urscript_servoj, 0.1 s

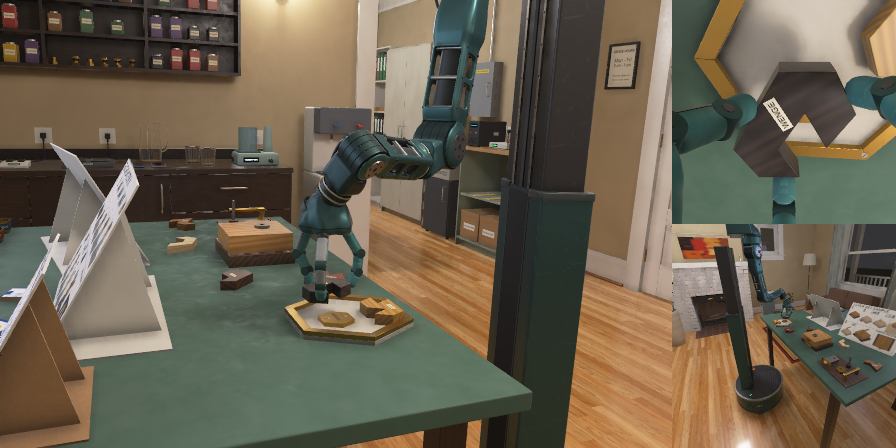R joints -49 6 90 -40 -93 -96, 352 210 78, 0 0 -100, -79 61 0, 74, tips 0 -29 153, 46 27 153, -46 27 153. Torso joints 837. Base. Camera 390 1197 386, -6 -98 -20, -100 5 3
servoj([-0.8630, 0.0997, 1.5794, -0.6956, -1.6201, -1.6775])
rq_move(128)
set_thumb([0.000, -0.029, 0.153])
set_index([0.046, 0.027, 0.153])
set_middle([-0.046, 0.027, 0.153])
set_torso([0.837])
set_base([0.000, 0.000, 0.0000])

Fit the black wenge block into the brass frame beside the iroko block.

servoj([-0.8576, 0.1057, 1.5689, -0.6939, -1.6154, -1.6800])
rq_move(153)
set_thumb([0.000, -0.024, 0.151])
set_index([0.040, 0.023, 0.153])
set_middle([-0.040, 0.024, 0.152])
set_base([-0.046, 0.001, -0.0524])
